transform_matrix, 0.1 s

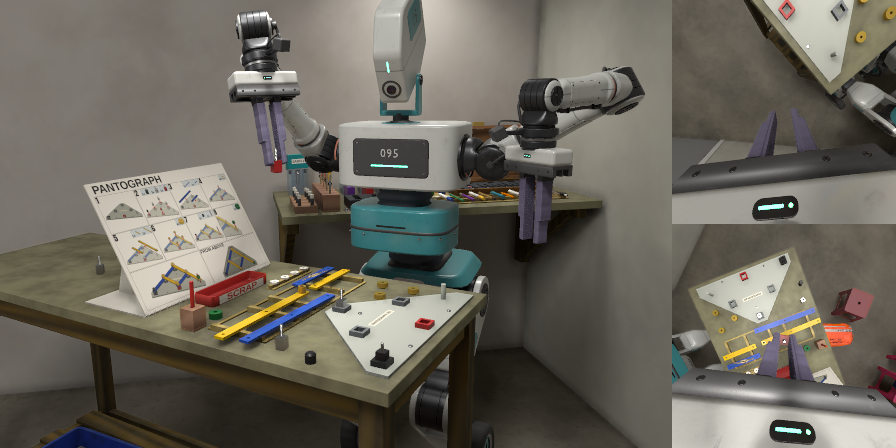R 563 -65 317, 14 23 -96, 84 -55 -1, 16. L 378 390 167, 0 0 -100, -63 -78 0, 27. Base. Camera 1509 563 435, -86 -46 -22, -46 89 -2
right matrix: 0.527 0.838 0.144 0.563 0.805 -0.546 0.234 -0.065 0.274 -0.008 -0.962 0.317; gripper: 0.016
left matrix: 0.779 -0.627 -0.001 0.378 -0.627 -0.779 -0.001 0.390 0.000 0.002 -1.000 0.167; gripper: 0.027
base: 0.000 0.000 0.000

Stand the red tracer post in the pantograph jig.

right matrix: 0.526 0.838 0.146 0.563 0.804 -0.546 0.236 -0.065 0.278 -0.007 -0.961 0.317; gripper: 0.000
left matrix: 0.779 -0.627 -0.003 0.378 -0.627 -0.779 0.002 0.390 -0.003 0.000 -1.000 0.168
base: 0.000 0.000 0.121
